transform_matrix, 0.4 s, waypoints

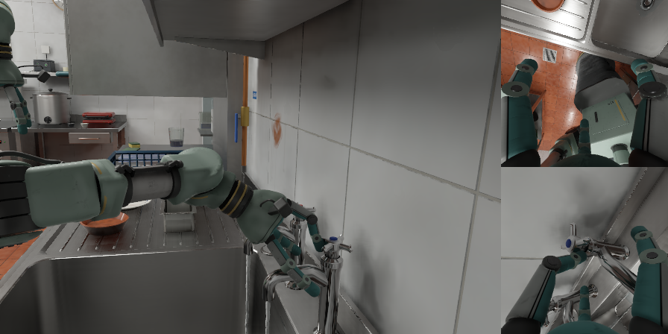R 538 -766 1065, 52 -67 -54, -33 42 -84, 96, tips 0 -5 145, 71 41 147, -71 41 147. L 380 -43 1231, 0 0 -100, 0 -100 0, 142, tips 0 82 147, 71 -41 147, -71 -41 147. Camera -28 -1002 1335, 81 54 -21, 56 -83 2
right matrix: -0.788 -0.330 0.519 0.538 -0.615 0.422 -0.666 -0.766 0.001 -0.845 -0.535 1.065; gripper: 0.096; thumb: 0.000 -0.005 0.145; index: 0.071 0.041 0.147; middle: -0.071 0.041 0.147
left matrix: 1.000 0.004 -0.002 0.380 0.004 -1.000 0.000 -0.043 -0.002 0.000 -1.000 1.231; gripper: 0.142; thumb: 0.000 0.082 0.147; index: 0.071 -0.041 0.147; middle: -0.071 -0.041 0.147

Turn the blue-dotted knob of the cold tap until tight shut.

right matrix: -0.839 -0.290 0.460 0.554 -0.543 0.441 -0.715 -0.765 0.005 -0.850 -0.527 1.067; gripper: 0.110; thumb: 0.000 -0.026 0.152
left matrix: 1.000 0.002 -0.002 0.381 0.002 -1.000 -0.001 -0.044 -0.002 0.001 -1.000 1.231
